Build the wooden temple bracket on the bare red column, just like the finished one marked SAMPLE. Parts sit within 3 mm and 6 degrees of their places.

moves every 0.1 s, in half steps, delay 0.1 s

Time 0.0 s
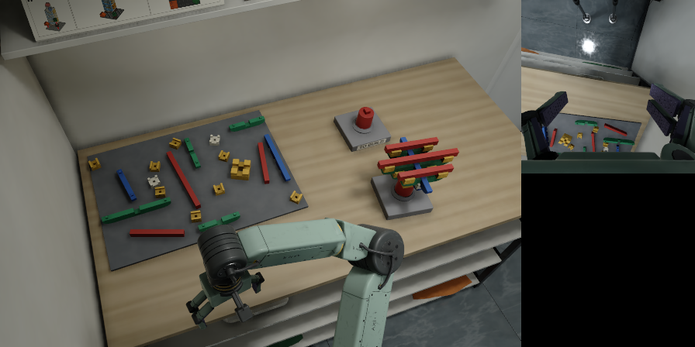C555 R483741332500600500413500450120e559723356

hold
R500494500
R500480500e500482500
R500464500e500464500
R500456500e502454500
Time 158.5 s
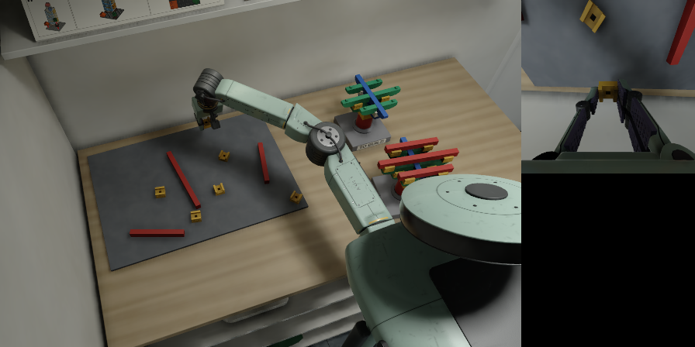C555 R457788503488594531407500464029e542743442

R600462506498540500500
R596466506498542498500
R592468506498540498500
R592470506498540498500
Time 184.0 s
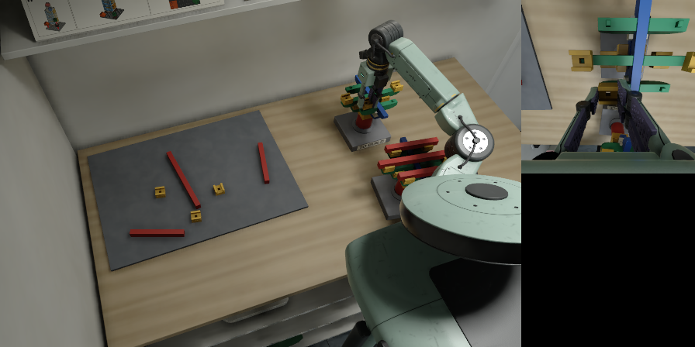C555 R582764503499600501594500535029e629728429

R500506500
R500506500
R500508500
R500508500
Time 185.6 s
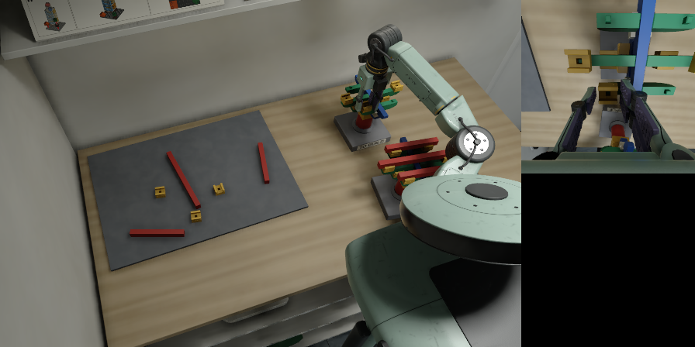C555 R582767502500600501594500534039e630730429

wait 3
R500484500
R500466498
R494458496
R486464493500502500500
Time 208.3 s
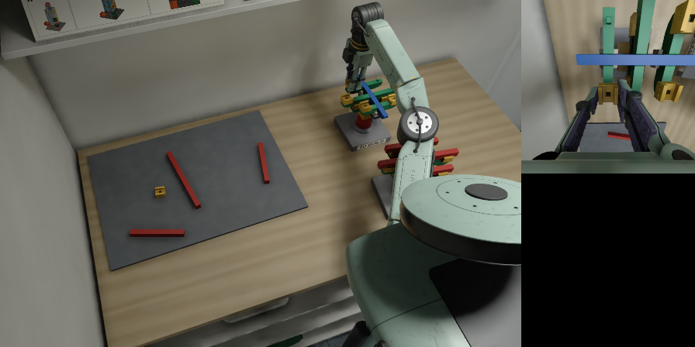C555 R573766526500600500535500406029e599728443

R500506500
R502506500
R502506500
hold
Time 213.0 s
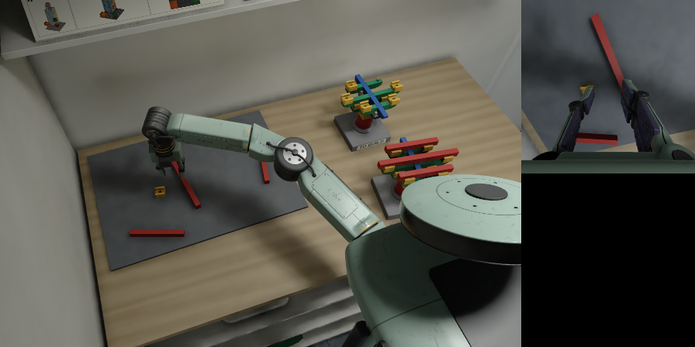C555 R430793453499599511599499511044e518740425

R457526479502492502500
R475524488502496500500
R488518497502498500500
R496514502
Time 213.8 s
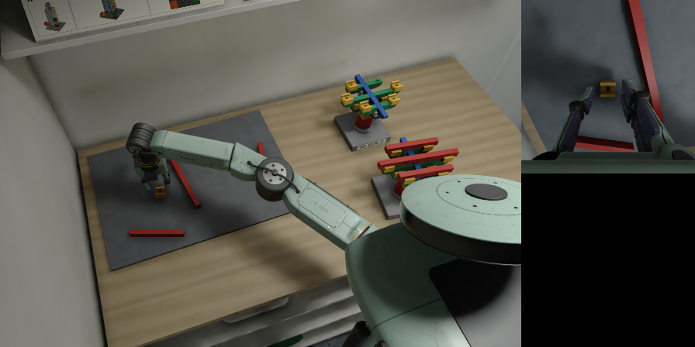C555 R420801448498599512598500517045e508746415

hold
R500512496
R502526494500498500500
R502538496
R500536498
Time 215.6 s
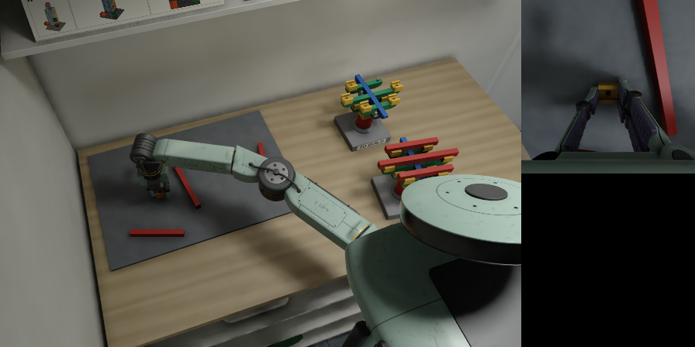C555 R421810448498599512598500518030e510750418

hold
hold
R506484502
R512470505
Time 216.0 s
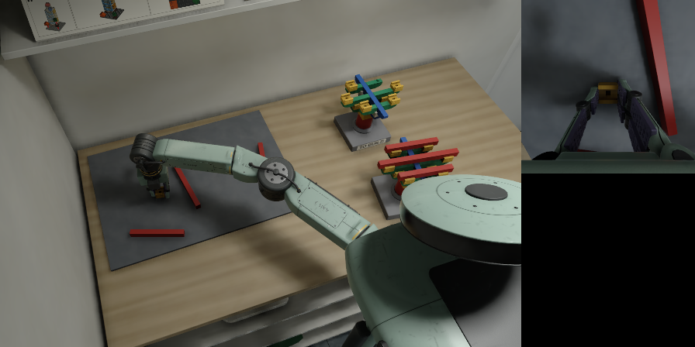C555 R421810447498599512598500518029e510750418

R529456514
R547454521498498500500
R568450534
R582448539498498500500
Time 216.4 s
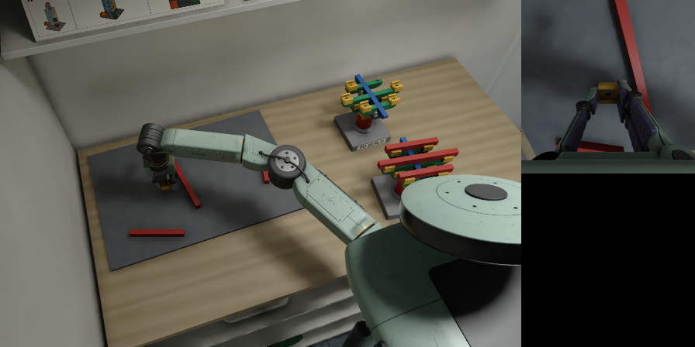C555 R428801451497599512598500519029e516745424

R591450544
R593454544498498500500
R593458546498496498500
R595456546
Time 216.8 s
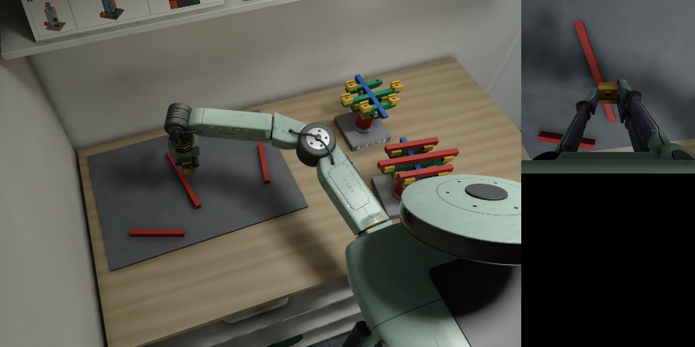C555 R446791460497599512598501520029e535737436

R597460546
R597460546500498500500
R599464548500496500500
R599462548
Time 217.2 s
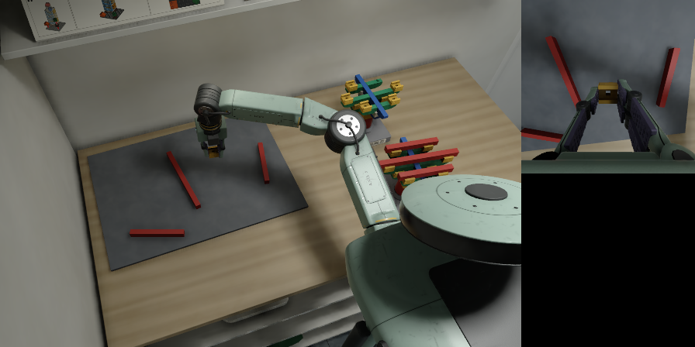C555 R466783470497599512598501522029e553731442

R599466548498498498500
R597466548498498498500e578490507
R601466548498496498500e580492503
R601468548e578492499
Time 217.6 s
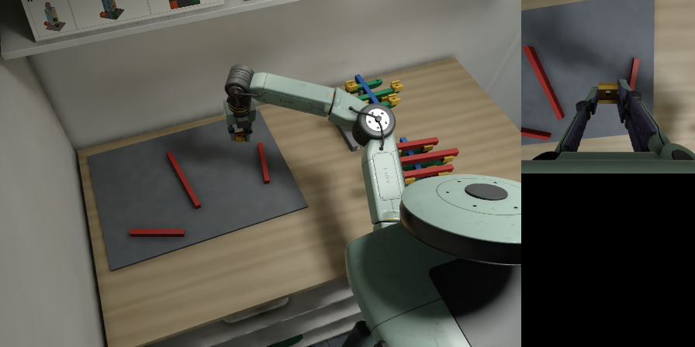C555 R486776480497599512597500524029e571727445

R601468548500498500500
R601470548500498500500
R597470548500496498500
R599472548
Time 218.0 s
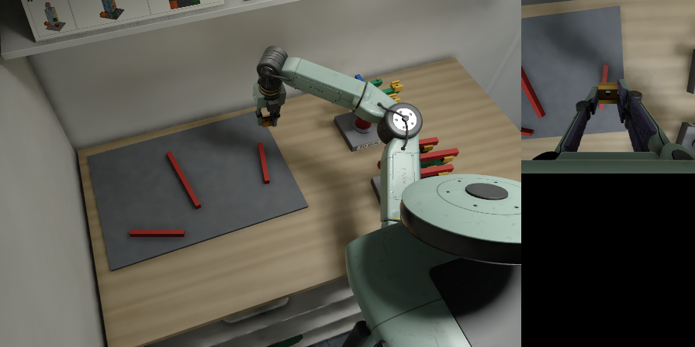C555 R507769489496599512596501526029e587726444

R601472548500498498500
R601472548500498500500
R601474548500496500500
R597476546
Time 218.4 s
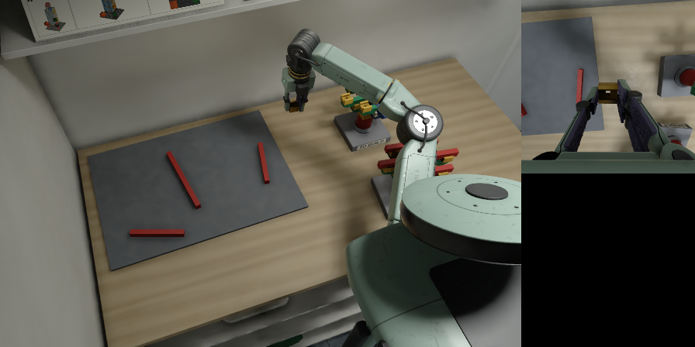C555 R527763500496599511596500528029e599724441

R599478546500498500500
R601478548500498500500
R603480551
R599482548502498498500
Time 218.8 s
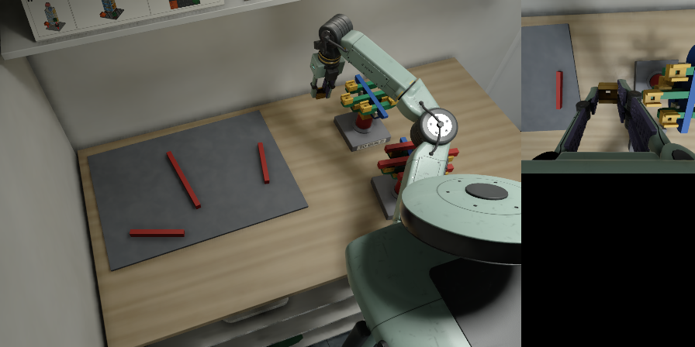C555 R548759510496599511595501530029e608724439

R599484548502496498500
R601484548
R603488551500498500500
R601492548
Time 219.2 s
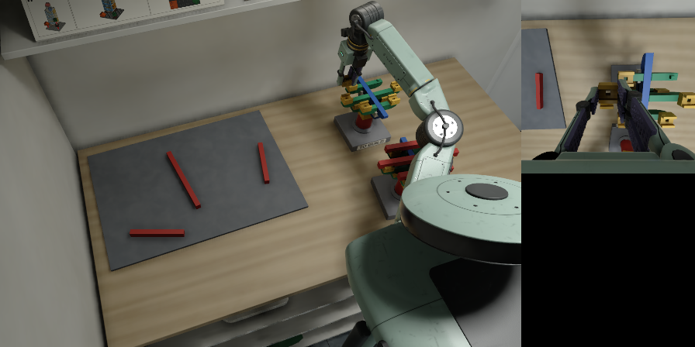C555 R569755520496599511595501532029e611724437

R597498548500498498500
R589504544502498498500
R578514539502498498500
R564522532
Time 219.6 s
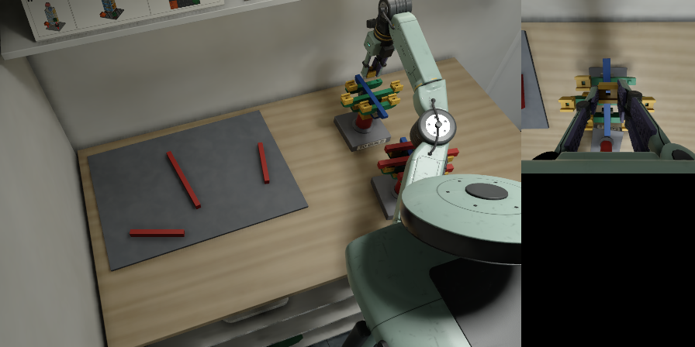C555 R589755530495599511594501534029e608726439

R543530523
R525534516
R510526507
R504518502
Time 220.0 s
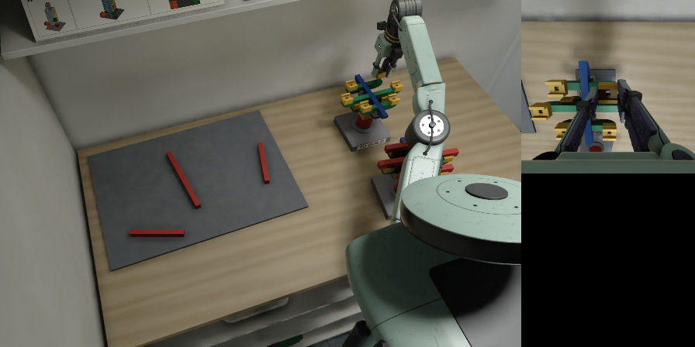C555 R597761534496599512594500534029e606729441

R498510500
hold
R500502500
hold
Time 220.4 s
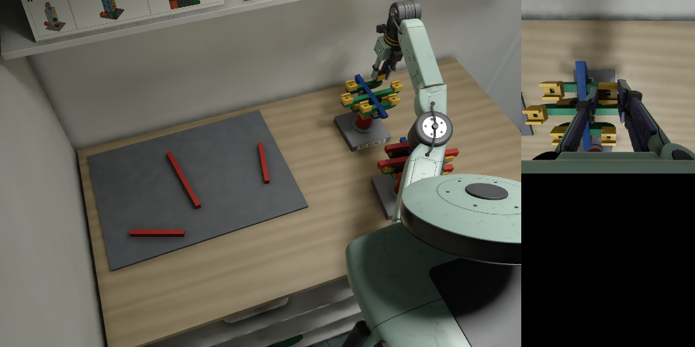C555 R597763534496599512594500534029e608730441

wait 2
R500504500
R500506500
R500508500
R500506500
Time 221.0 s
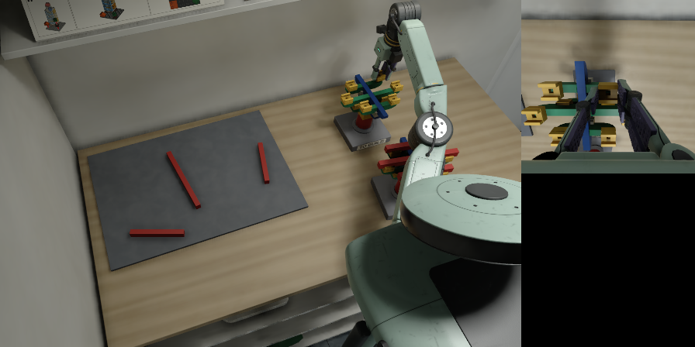C555 R597764534496599512594500534029e608731441

R500506500
R500506500
R500506500
R500506500
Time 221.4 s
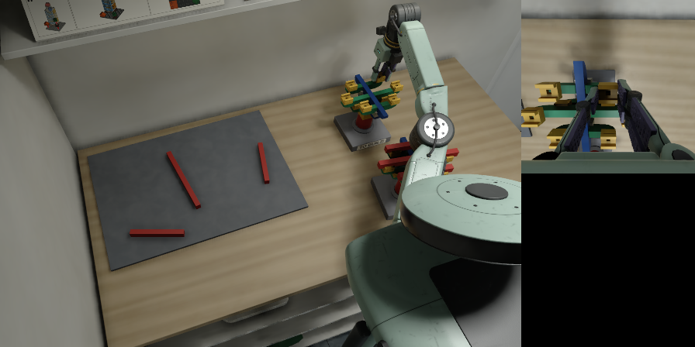C555 R597765534496599512594500534029e609731441

R500506500
R500506500
R500504500
hold
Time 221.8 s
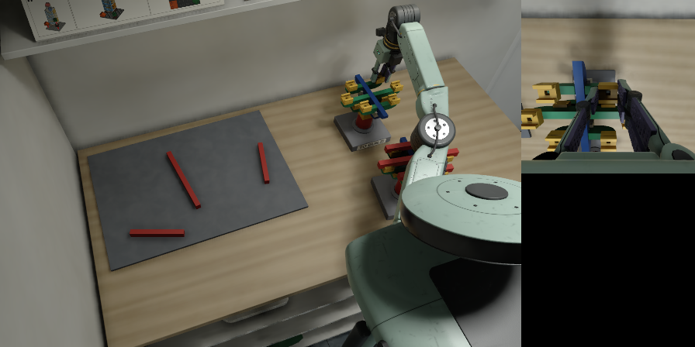C555 R597766534496599512594500534029e610732441

hold
R500500500500500500510
hold
hold
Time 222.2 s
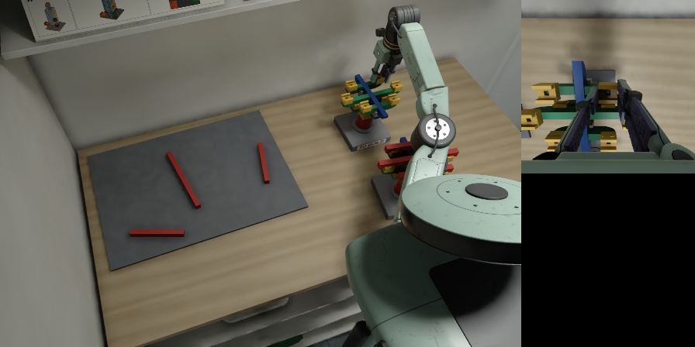C555 R597766534496599512594500534031e610732441

hold
hold
hold
R500484500
R500466500500498500500
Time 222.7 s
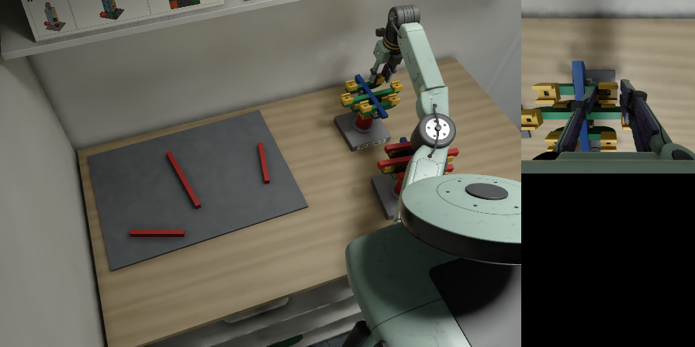C555 R597766534496599512594500534039e610732441

R494458498500496500500
R486462493500490500500
R469472486500484500500
R451478477498476500491
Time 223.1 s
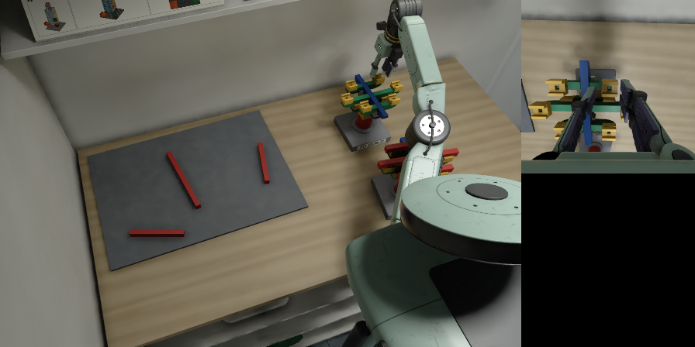C555 R596759533495599512593500537039e605729441

R434486466498470498500
R424492461498464498500
R422500461498462500500
R420504461498460500500
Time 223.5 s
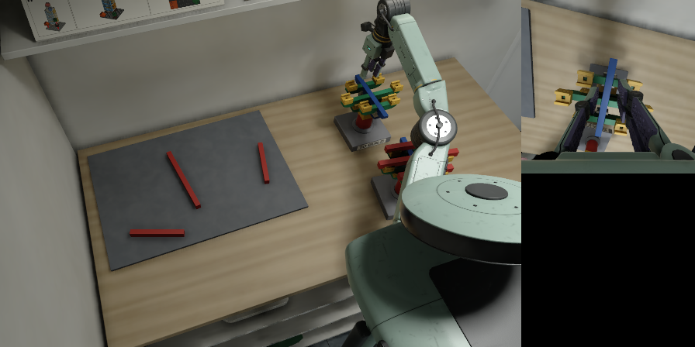C555 R584756527494599510584499555030e609727439

R426508461498460500500
R426508463498460500500
R430508466498460500500
R430508466498460500500
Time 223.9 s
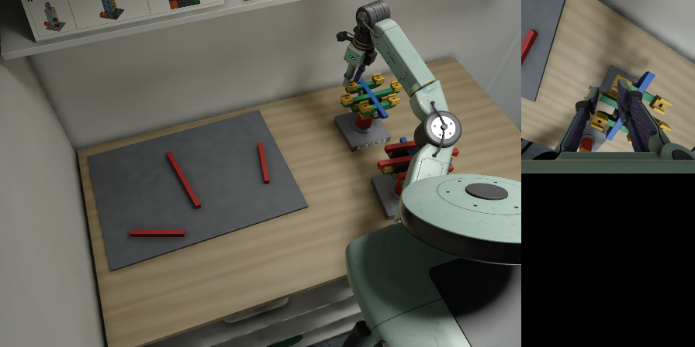C555 R568757519493599507565499576030e611727439

R432510466498460500500
R434510468498460500500
R436512468498460500500
R436512468498460500500
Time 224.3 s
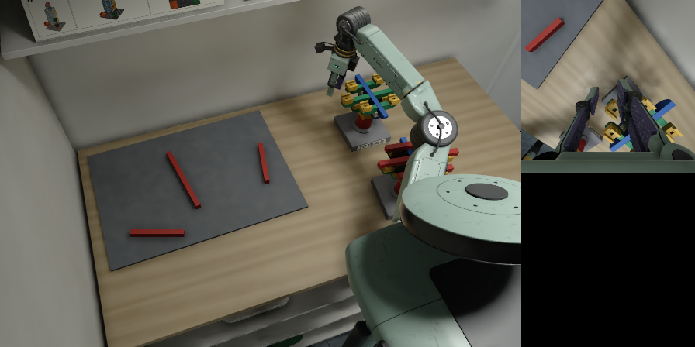C555 R554759512492600504541499591030e609728440

R438512468498462500500
R436512468500460500500
R438512468500460498500
R440512470500460498500
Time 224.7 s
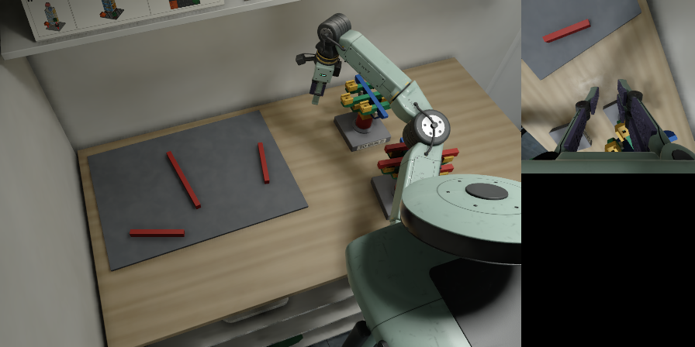C555 R543761506492600501517500599030e605729442

R442512470498462498500
R442512470498462500500
R440514470500460500500
R442514470500460500500
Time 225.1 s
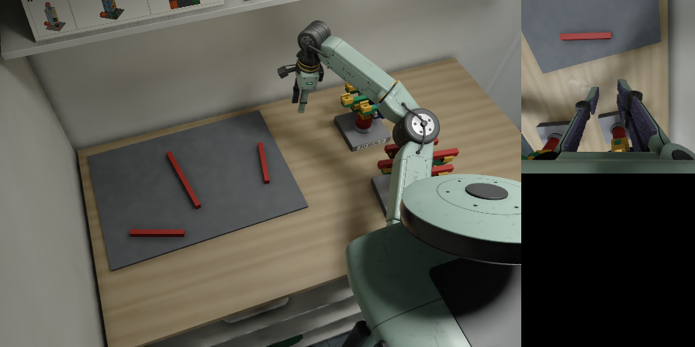C555 R530764500493600499489500599030e598731444

R440514470500460498500
R442514472500462498500
R442516470500460498500
R442516470500460500500
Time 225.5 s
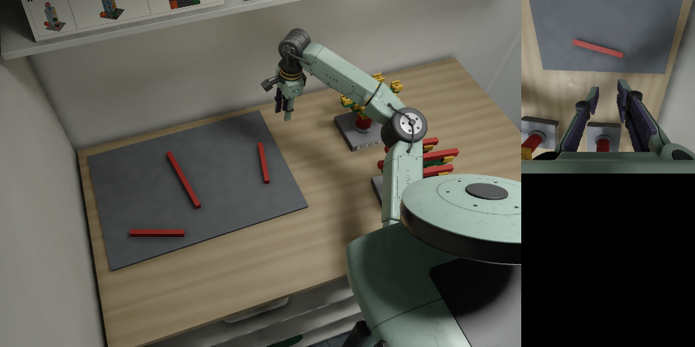C555 R518766494495600497461500592030e591732446

R442516470502460500500
R440516470502460500500
R442516470502460500500
R442516472500462500500
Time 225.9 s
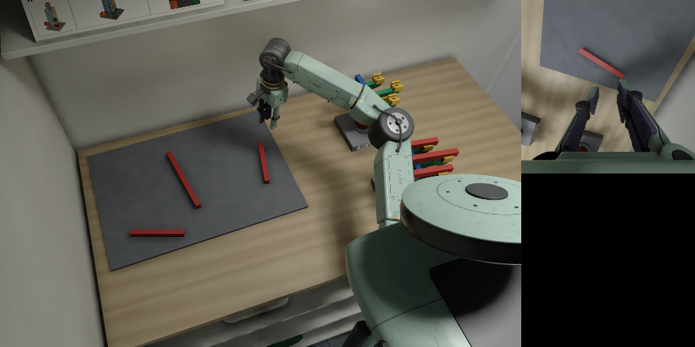C555 R504770486496600497434500575030e583734447

R440516470500460498500
R440518470502460498500
R440518470502460500500
R440520470502462500500
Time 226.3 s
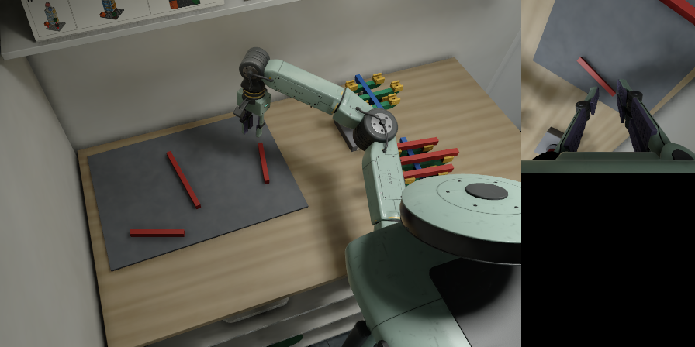C555 R492774480498600497415501553030e573736448

R438520470502462500500
R436522468502460500500
R436520468502460500500
R436522468502460500500
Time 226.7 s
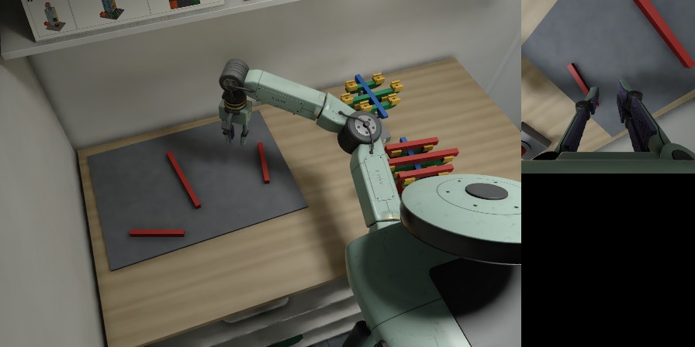C555 R480778474500600497404500528030e563738447

R436524468500460500500
R436526468500462500500
R432528466502462500500
R430528466502460502500
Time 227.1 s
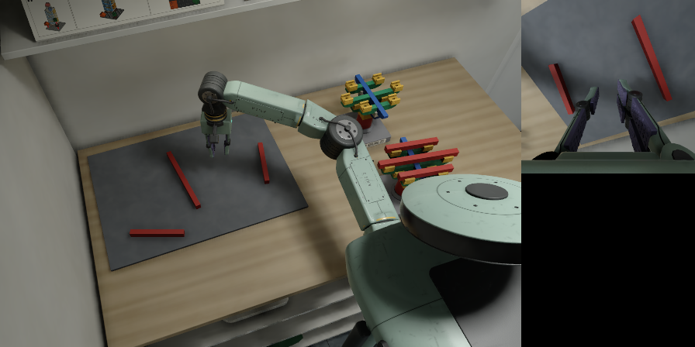C555 R468782468501600498400501503030e551740445

R430532466502460502500
R428536465502460502500
R432540466502464500500
R440540470502468502500
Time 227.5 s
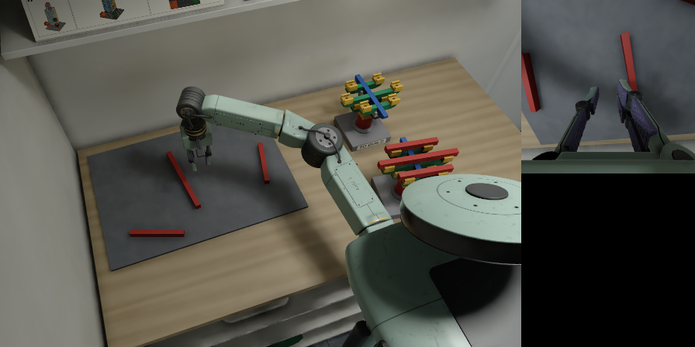C555 R452789460501600499404500471030e538744440

R453540477502474502500
R467540484502478502500
R482532493502488500500
R494524496500494500500
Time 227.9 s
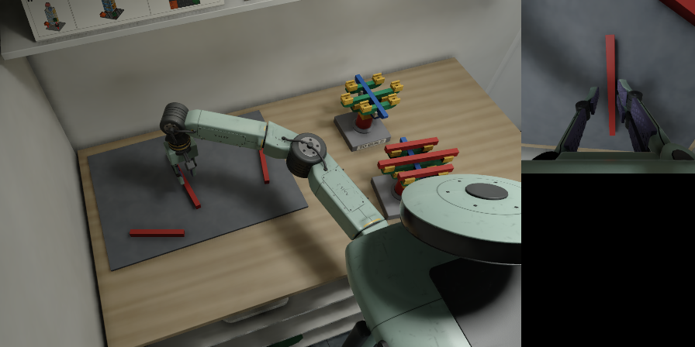C555 R442798455500600500412500453030e529748435

R500514498
hold
hold
hold
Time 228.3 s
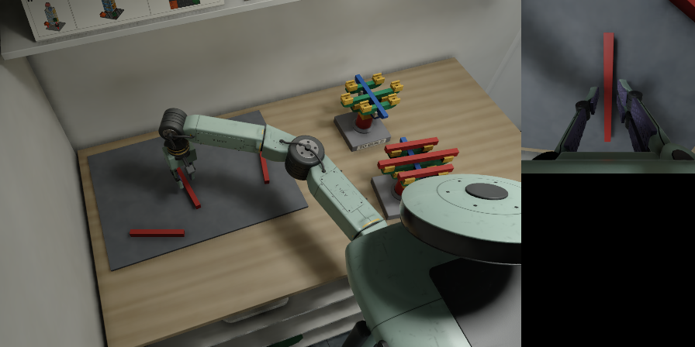C555 R441801454500600500413500451030e529749435

hold
R500512502
R500526502
R500534502
R500530500
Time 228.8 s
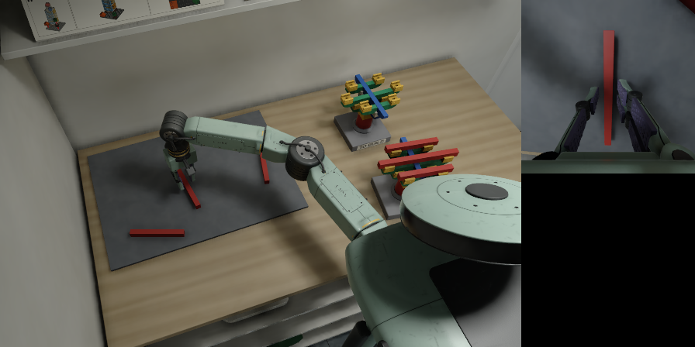C555 R441804455500600500413500451030e529751436

R500526500
R500520500
R500512500
hold
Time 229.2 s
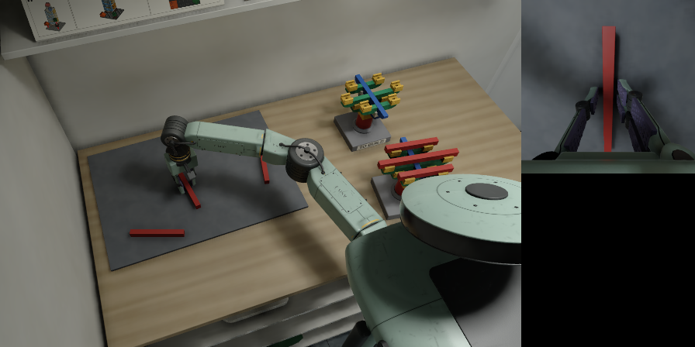C555 R441809455500600500413500451030e529753436

hold
R500500500500500500470
hold
hold
hold
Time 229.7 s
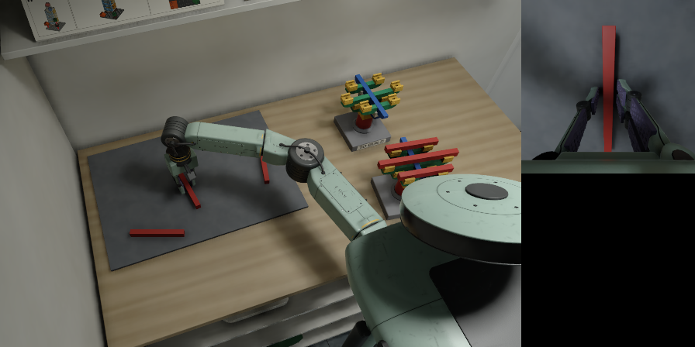C555 R441809455500600500413500451026e529754436

hold
hold
hold
hold
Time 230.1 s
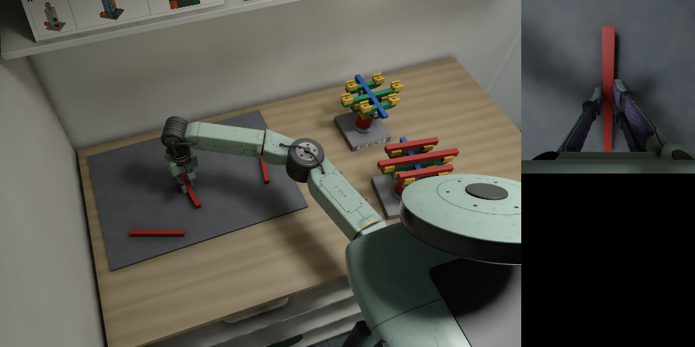C555 R441809455500600500413500451016e529754436

hold
hold
R502480500500504500500
R504460502500508500500
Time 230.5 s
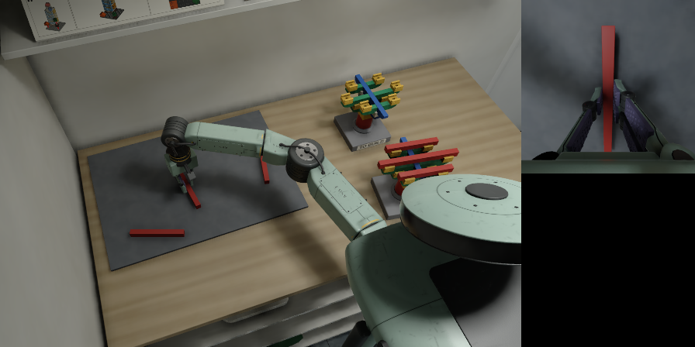C555 R441809455500600500413500451015e529754436

R514436507502512502500
R527426512500516500500
R547420519500522500500
R562420526500528500500
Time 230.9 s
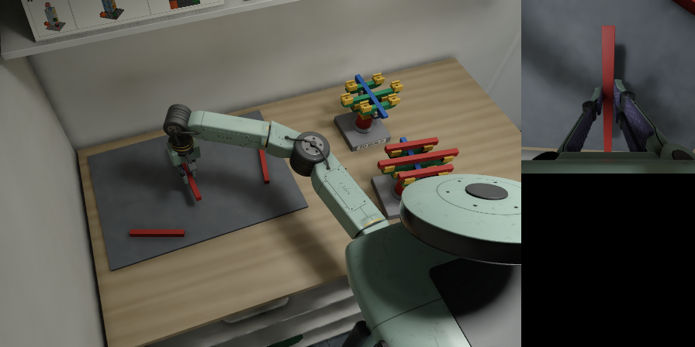C555 R445796456500600500408500460015e532748437

R576426533500530500500
R584432535498530500500e568474526
R588442538498530498500
R592448540498532498500
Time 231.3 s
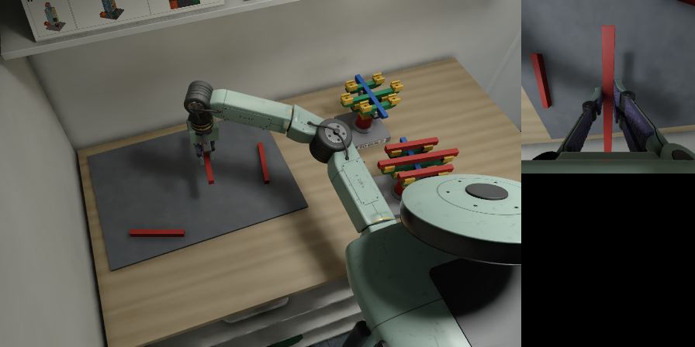C555 R458783462499600501403499477015e545741442

R596450540500536498500
R596456540500536500500
R598460542500536500500
R598464542498536500500
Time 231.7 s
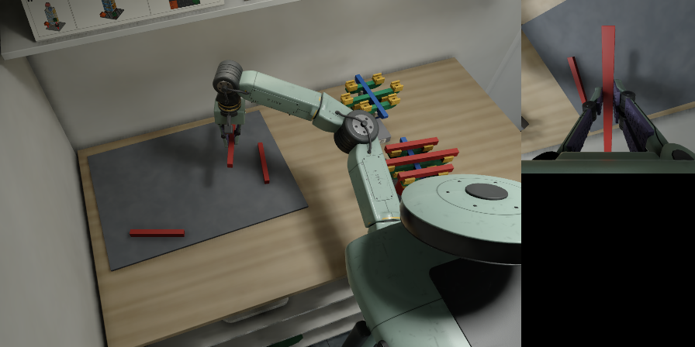C555 R478773470499600501400499502015e562736446

R600464542498536498500
R600468542498536498500
R600470542500536498500
R601472544500538500500
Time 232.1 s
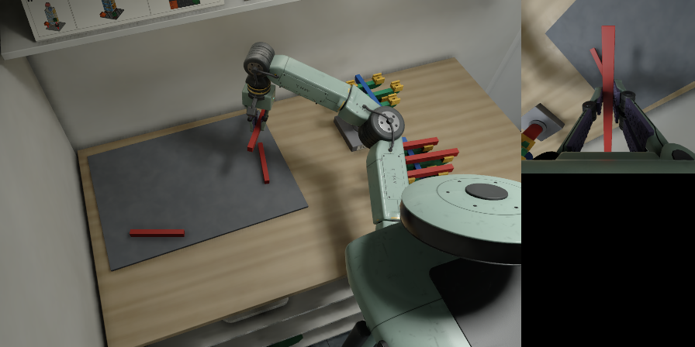C555 R501765480500600500405500530015e578732447

R602474542500538500500
R604476543500538500500
R603478545500536498500
R603480545500536498500
